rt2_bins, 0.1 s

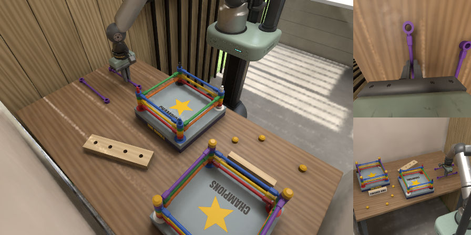R 595 -198 30, 0 -1 -100, 100 -1 0, 8. Base. Camera 1035 531 654, -49 -46 -74, -67 74 -2

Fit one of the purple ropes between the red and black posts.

0 127 135 146 128 128 139 255 128 128 128
